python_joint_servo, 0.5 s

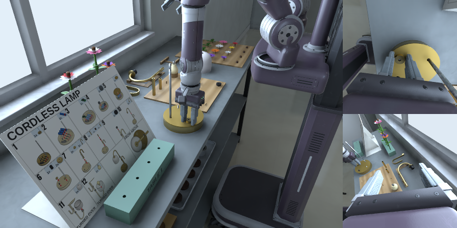R joints 16 27 56 29 -116 -77 -108, 605 -145 1123, 30 82 -49, 94 -34 -1, 94. L joints 29 31 37 112 -73 0 -51, 303 323 846, 0 0 -100, 100 -8 0, 30. Torso joints 753. Base. Camera -8 1106 1421, 37 -75 -55, -90 -44 0
right.servo_j([0.285, 0.471, 0.980, 0.506, -2.029, -1.336, -1.881])
right.gripper.move(0.094)
left.servo_j([0.507, 0.539, 0.642, 1.959, -1.280, 0.000, -0.882])
left.gripper.move(0.030)
torso.move(0.753)
base.move(0.000, 0.000, 0.000)

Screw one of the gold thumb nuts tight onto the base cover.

right.servo_j([0.285, 0.472, 0.979, 0.506, -2.029, -1.336, -1.880])
left.servo_j([0.506, 0.541, 0.642, 1.960, -0.752, -0.001, -0.373])
